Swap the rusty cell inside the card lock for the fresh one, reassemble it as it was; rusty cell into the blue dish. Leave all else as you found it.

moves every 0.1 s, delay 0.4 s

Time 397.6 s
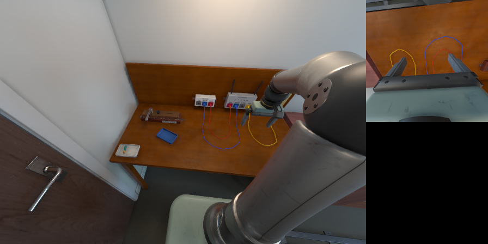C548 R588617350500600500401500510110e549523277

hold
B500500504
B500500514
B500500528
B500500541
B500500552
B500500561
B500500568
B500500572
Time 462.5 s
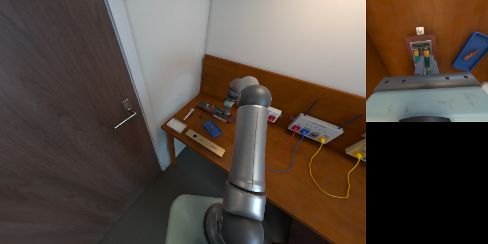C548 R579661416500600500437500422012e558566335

R499505501
R499506501
R499506500
R500506500
R500506500
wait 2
R500507500
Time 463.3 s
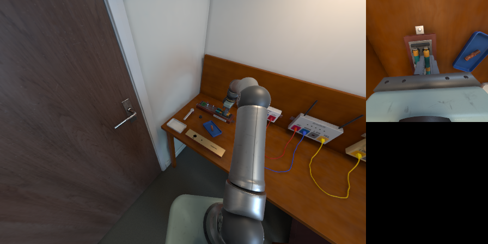C548 R579663416500600500438500421012e559568336

R500511500
R500514500
R499517500
hold
R499513499
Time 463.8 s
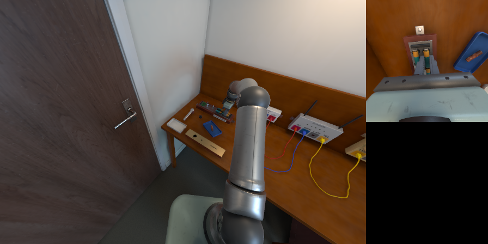C548 R579664416500600501438500421012e559568336

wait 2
R499509499
R499506499
R499502499
R499499499
hold
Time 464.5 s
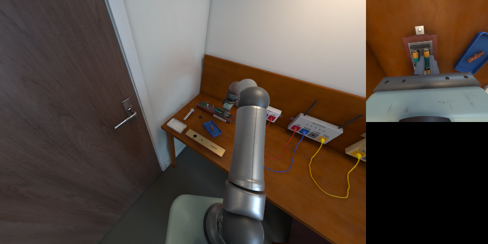C548 R579666417500600501438501422012e559569337

hold
R499499499499500500510
R499499499499500500505
R500499500
hold
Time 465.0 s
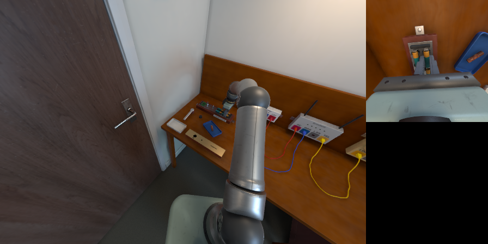C548 R579666416500600501438500422012e559569336

R500497500
R500491500
R500484500
R500478500
R496477495
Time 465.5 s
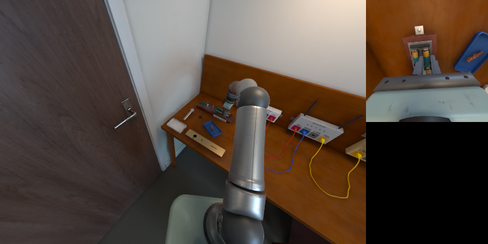C548 R579665416500600500438500422017e559569336

R489482486
R481487476
R474491467
R469494462500500500540
R467497460500500500540
